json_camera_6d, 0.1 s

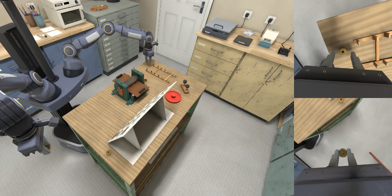R -384 191 544, -3 67 74, 39 69 -61, 23. L 9 -334 1299, -3 67 74, 52 64 -56, 47. Base. Camera 777, 4 -67 -74
{"right": {"position": [-0.384, 0.191, 0.544], "rotation": [0.920, -0.270, 0.285, 0.391, 0.691, -0.608], "gripper": 0.023}, "left": {"position": [0.009, -0.334, 1.299], "rotation": [0.851, -0.370, 0.373, 0.524, 0.644, -0.558], "gripper": 0.047}, "base": [0.000, 0.000, 0.000]}

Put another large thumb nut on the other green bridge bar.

{"right": {"position": [-0.384, 0.190, 0.544], "rotation": [0.920, -0.270, 0.284, 0.390, 0.691, -0.609], "gripper": 0.013}, "left": {"position": [0.007, -0.324, 1.311], "rotation": [0.849, -0.374, 0.374, 0.528, 0.640, -0.558], "gripper": 0.047}, "base": [0.000, 0.000, 0.000]}
